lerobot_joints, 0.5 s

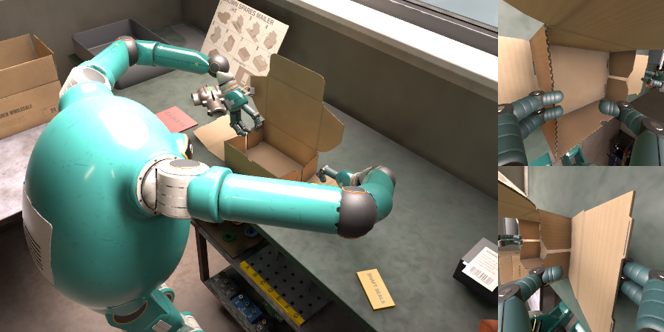R joints 85 76 -93 89 -29 46 -103, 507 -218 70, 8 72 -69, 19 -69 -70, 46, tips 0 -32 130, 12 31 130, -12 31 130. L joints 71 65 -60 105 -78 52 -40, 483 98 98, 9 -63 -77, 3 -77 63, 46, tips 0 32 130, 12 -30 131, -12 -31 131. Torso joints 464. Base. Camera -275 -849 982, 47 60 -64, 79 -62 0
{"right_j1.pos": 84.7, "right_j2.pos": 75.9, "right_j3.pos": -93.0, "right_j4.pos": 88.7, "right_j5.pos": -29.3, "right_j6.pos": 46.0, "right_j7.pos": -103.2, "right_grip.pos": 37, "right_thumb_x.pos": 0.0, "right_thumb_y.pos": -32.3, "right_thumb_z.pos": 129.7, "right_index_x.pos": 11.5, "right_index_y.pos": 30.9, "right_index_z.pos": 130.4, "right_middle_x.pos": -11.5, "right_middle_y.pos": 31.1, "right_middle_z.pos": 130.5, "left_j1.pos": 70.8, "left_j2.pos": 64.9, "left_j3.pos": -60.0, "left_j4.pos": 104.9, "left_j5.pos": -77.5, "left_j6.pos": 52.4, "left_j7.pos": -39.9, "left_grip.pos": 36, "left_thumb_x.pos": 0.0, "left_thumb_y.pos": 32.0, "left_thumb_z.pos": 129.8, "left_index_x.pos": 11.5, "left_index_y.pos": -30.5, "left_index_z.pos": 130.6, "left_middle_x.pos": -11.5, "left_middle_y.pos": -31.3, "left_middle_z.pos": 131.0, "t1.pos": 463.5, "forward.pos": 0.0, "left.pos": 0.0, "turn_left.pos": 0.0}

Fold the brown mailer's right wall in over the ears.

{"right_j1.pos": 78.3, "right_j2.pos": 75.4, "right_j3.pos": -81.4, "right_j4.pos": 88.5, "right_j5.pos": -15.9, "right_j6.pos": 52.2, "right_j7.pos": -112.6, "right_grip.pos": 37, "right_thumb_x.pos": 0.0, "right_thumb_y.pos": -32.2, "right_thumb_z.pos": 129.7, "right_index_x.pos": 11.5, "right_index_y.pos": 30.9, "right_index_z.pos": 130.3, "right_middle_x.pos": -11.5, "right_middle_y.pos": 31.8, "right_middle_z.pos": 131.0, "left_j1.pos": 69.4, "left_j2.pos": 64.1, "left_j3.pos": -60.0, "left_j4.pos": 103.1, "left_j5.pos": -76.4, "left_j6.pos": 52.0, "left_j7.pos": -42.7, "left_grip.pos": 47, "left_thumb_x.pos": 0.0, "left_thumb_y.pos": 31.9, "left_thumb_z.pos": 129.8, "left_index_x.pos": 11.5, "left_index_y.pos": -53.5, "left_index_z.pos": 135.6, "left_middle_x.pos": -11.5, "left_middle_y.pos": -37.3, "left_middle_z.pos": 132.1, "t1.pos": 462.6, "forward.pos": 0.0, "left.pos": 0.0, "turn_left.pos": 0.0}
